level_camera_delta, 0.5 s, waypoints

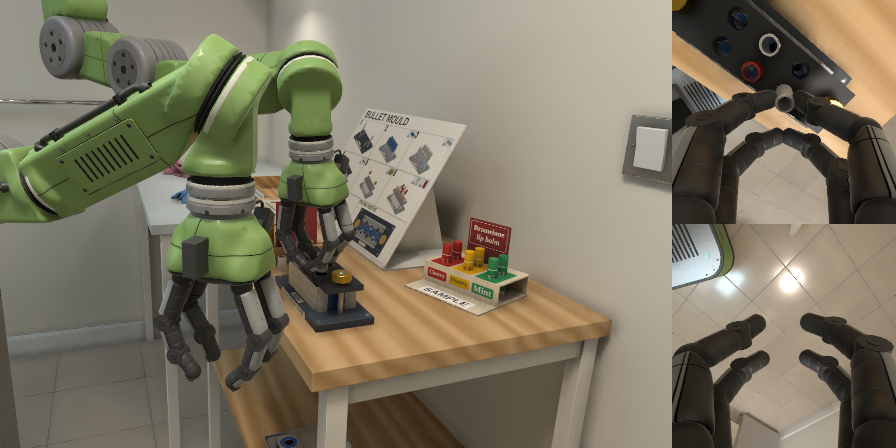R -98 272 480, 0 100 0, 94 0 -33, 28, tips 18 -22 147, 18 22 147, -18 22 147, -18 -22 147. L -19 259 752, 6 99 11, 85 0 -52, 10, tips 18 13 146, 18 -13 146, -18 -6 143, -18 5 143. Base. Camera 346, 1 26 96, 100 -4 0

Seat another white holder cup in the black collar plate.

R500500500500500500501t500500500i500501500m500500500r500500500 L499503500500500500490t500489495i500516493m500510495r500490495 B500500500
